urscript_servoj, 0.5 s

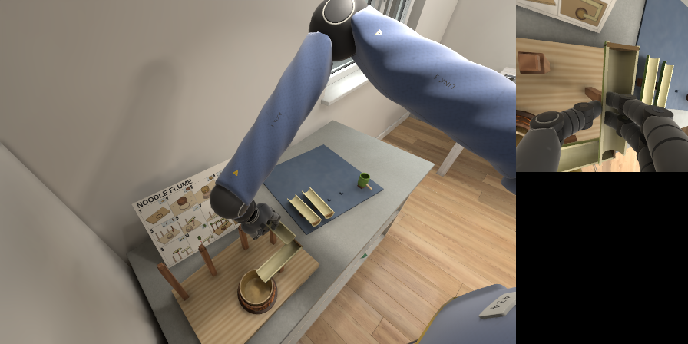R joints 112 -2 -129 108 -72 10 -79, 653 -7 948, 10 -41 -91, 0 -91 42, 0, tips 0 -10 176, 15 11 178, -15 11 178. Torso joints 760. Base. Camera 279 275 1678, 59 -41 -69, -62 -78 -7
servoj([1.9585, -0.0406, -2.2485, 1.8857, -1.2563, 0.1769, -1.3854])
rq_move(255)
set_thumb([0.000, -0.010, 0.176])
set_index([0.015, 0.011, 0.178])
set_middle([-0.015, 0.011, 0.178])
set_torso([0.760])
set_base([0.000, 0.000, 0.0000])

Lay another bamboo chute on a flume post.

servoj([1.9569, -0.0392, -2.2499, 1.8860, -1.2544, 0.1742, -1.3860])
rq_move(243)
set_thumb([0.000, -0.015, 0.177])
set_index([0.015, 0.016, 0.178])
set_middle([-0.015, 0.016, 0.178])
set_base([0.000, 0.000, -0.0004])
